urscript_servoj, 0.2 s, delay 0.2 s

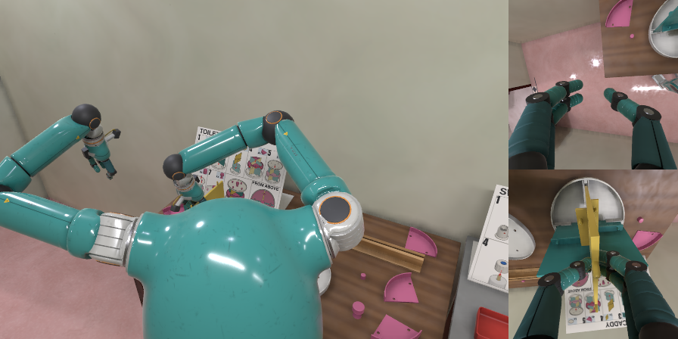R joints 118 11 -91 92 87 -83 46, 389 120 967, 36 -15 -92, 50 86 6, 0, tips 0 -8 144, 12 8 146, -12 8 146. L joints 52 93 -18 116 -92 97 -94, 429 407 1099, 33 12 -94, -62 -72 -31, 30, tips 0 24 146, 12 -23 147, -12 -23 147. Torso joints 478. Base. Camera -600 -54 1753, 84 -1 -55, -3 -100 -3
servoj([2.0668, 0.1933, -1.5843, 1.6055, 1.5121, -1.4544, 0.8105]) # right
rq_move(255) # right
set_thumb([0.000, -0.008, 0.144]) # right
set_index([0.012, 0.008, 0.146]) # right
set_middle([-0.012, 0.008, 0.146]) # right
servoj([0.9031, 1.6186, -0.3061, 2.0198, -1.6102, 1.6894, -1.6483]) # left
rq_move(195) # left
set_thumb([0.000, 0.024, 0.146]) # left
set_index([0.012, -0.023, 0.147]) # left
set_middle([-0.012, -0.023, 0.147]) # left
set_torso([0.478])
set_base([0.000, 0.000, 0.0000])

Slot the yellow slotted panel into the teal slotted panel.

servoj([2.0411, 0.1715, -1.6172, 1.6041, 1.4787, -1.4281, 0.8354]) # right
set_thumb([0.000, 0.018, 0.128]) # right
set_index([0.012, -0.013, 0.135]) # right
set_middle([-0.012, -0.014, 0.135]) # right
servoj([0.9021, 1.6231, -0.3022, 2.0218, -1.6070, 1.6884, -1.6477]) # left
